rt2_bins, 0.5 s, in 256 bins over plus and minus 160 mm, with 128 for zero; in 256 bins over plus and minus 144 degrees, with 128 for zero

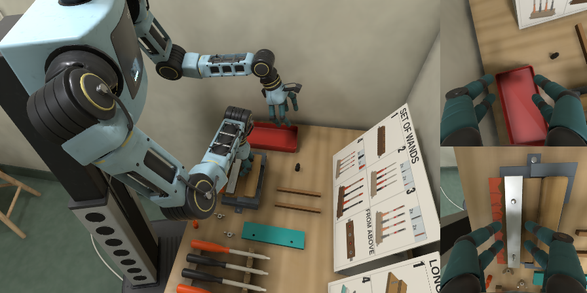R 331 23 65, -6 4 -100, 95 -32 -7, 35, tips 18 -26 131, 19 25 131, -19 26 131, -19 -25 131. L 537 173 131, 39 -13 -91, -54 -83 -11, 62, tips 19 39 131, 19 -39 131, -19 -39 131, -19 40 131. Base. Camera 276 -602 837, 1 69 -73, 99 -10 -7

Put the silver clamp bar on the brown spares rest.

0 128 128 121 128 128 128 175 128 128 128 128 128 128 128 128 128 128 128 128 128 128 128 128 128 128 112 128 128 128 128 128 128 128 128 128 128 128 128 128 128 128
